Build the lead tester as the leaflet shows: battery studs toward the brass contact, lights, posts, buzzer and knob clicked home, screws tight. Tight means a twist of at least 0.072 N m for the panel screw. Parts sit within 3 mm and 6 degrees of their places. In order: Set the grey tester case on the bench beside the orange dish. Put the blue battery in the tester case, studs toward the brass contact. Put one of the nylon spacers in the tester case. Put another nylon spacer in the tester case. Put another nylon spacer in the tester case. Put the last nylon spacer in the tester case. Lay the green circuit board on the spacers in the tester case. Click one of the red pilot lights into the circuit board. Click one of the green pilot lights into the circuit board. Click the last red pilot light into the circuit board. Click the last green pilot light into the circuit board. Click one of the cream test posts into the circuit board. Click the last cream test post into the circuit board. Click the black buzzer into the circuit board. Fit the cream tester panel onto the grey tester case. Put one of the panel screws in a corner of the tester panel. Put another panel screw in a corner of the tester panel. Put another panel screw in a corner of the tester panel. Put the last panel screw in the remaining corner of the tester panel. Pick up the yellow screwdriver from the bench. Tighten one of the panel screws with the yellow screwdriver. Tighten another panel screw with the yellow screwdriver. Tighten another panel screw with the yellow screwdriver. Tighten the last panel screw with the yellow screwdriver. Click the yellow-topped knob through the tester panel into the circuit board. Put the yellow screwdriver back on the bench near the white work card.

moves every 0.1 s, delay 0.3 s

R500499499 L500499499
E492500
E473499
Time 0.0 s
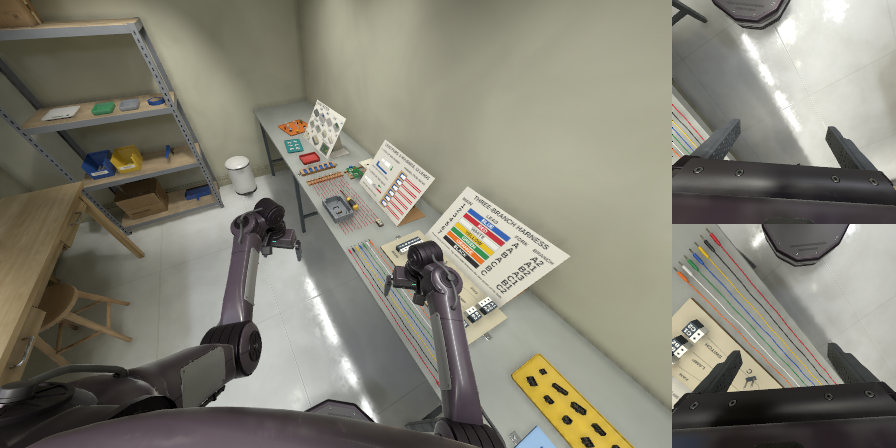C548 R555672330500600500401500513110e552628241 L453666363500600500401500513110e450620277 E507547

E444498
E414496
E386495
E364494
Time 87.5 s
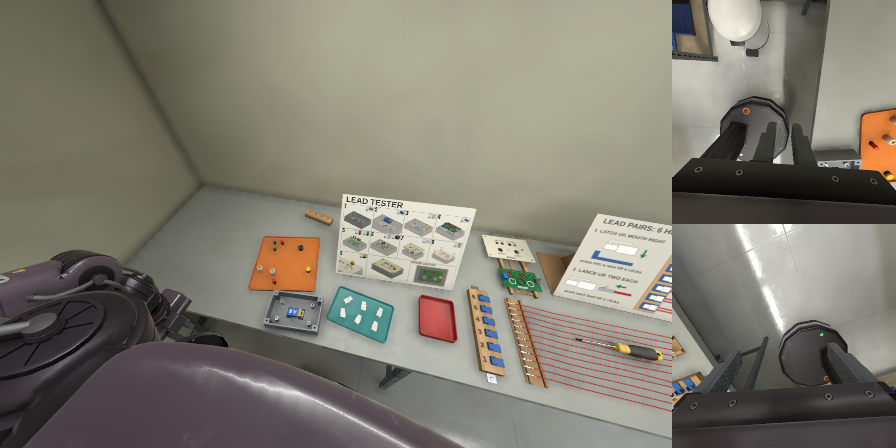C550 R611654205500600500451500413110e594537151 L405655292500600500528500596019e378540239 E523549

B484451564
L501499500 B483450566
B485452564
B487458557
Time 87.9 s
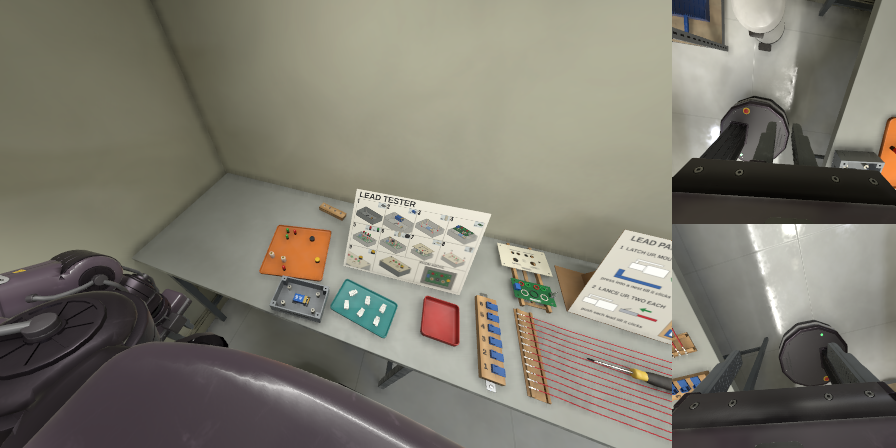C550 R612654204500600500451500413110e595537150 L405655291500600500528500596019e379540238 E523549

B489467545
B492478530
B497490514
B500493509
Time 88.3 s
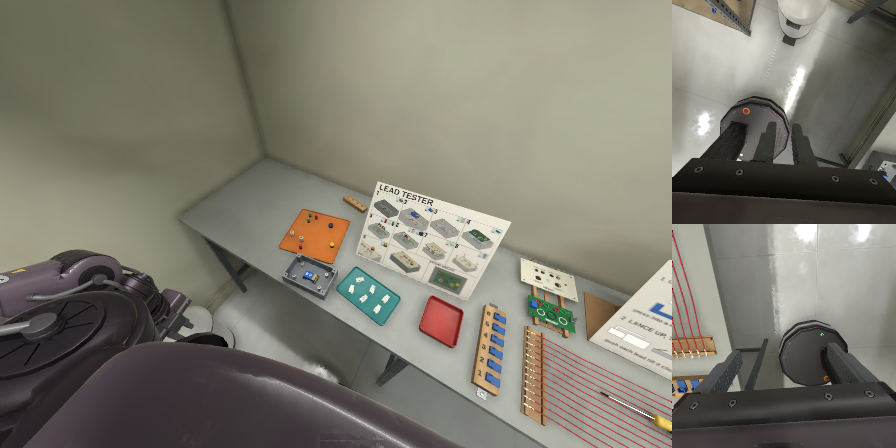C549 R611654206500600500451500413110e593537152 L404654292500600501528499596019e377540240 E523549

B501485518
B502472534
B503460548
B504451558
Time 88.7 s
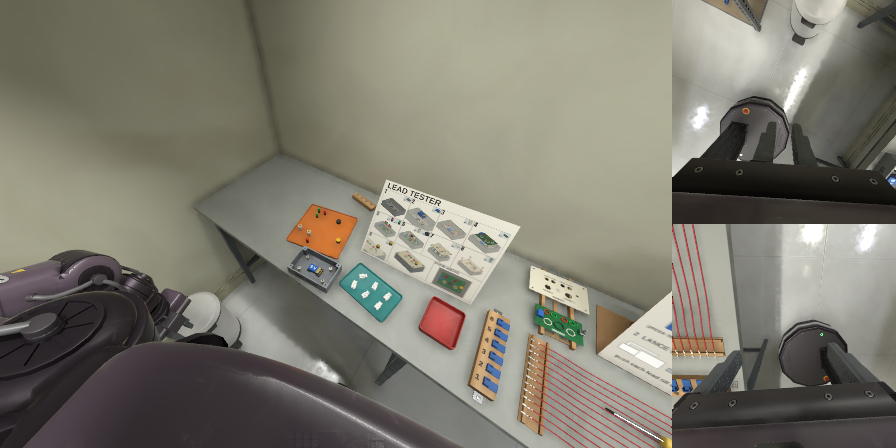C549 R611654205500600500451500413110e593537152 L404654292500600501528499596019e378540240 E523549

B505446563
B505445564
B505449561
B504456554
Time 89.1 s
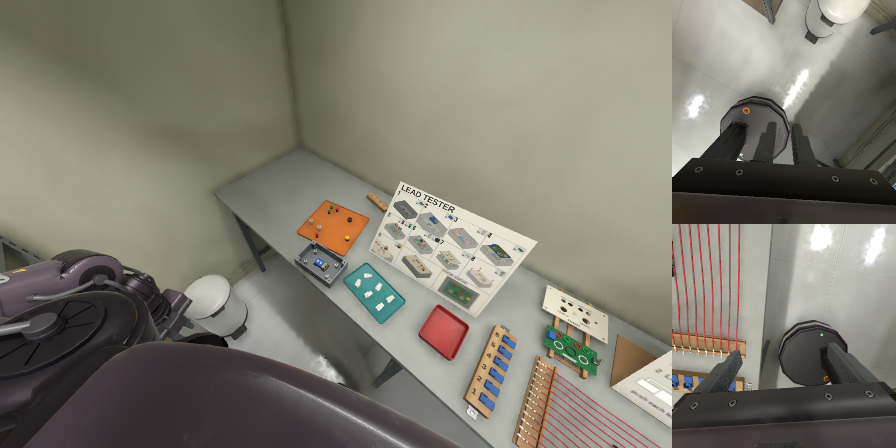C550 R612654205500600500451500413110e595537151 L406654292500600500528500596019e380540239 E523549

B503465542
B502476528
B501489513
hold
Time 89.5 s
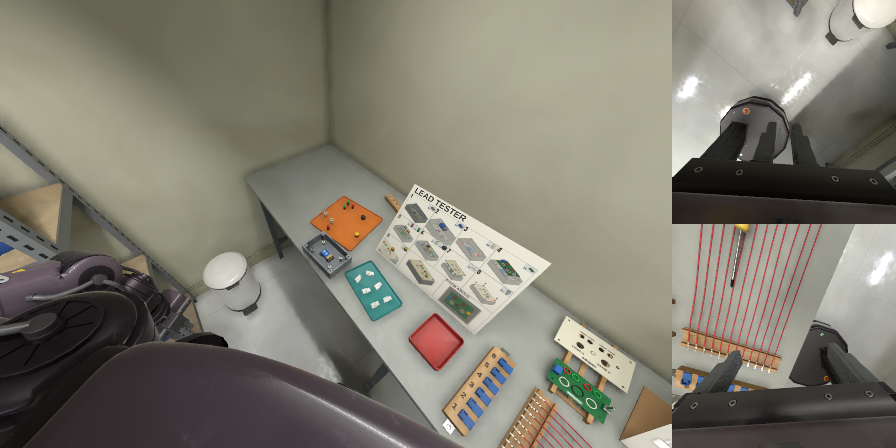C549 R611654205500600500451500413110e595537152 L404654292500600501528500596019e378540237 E523549

hold
hold
hold
hold
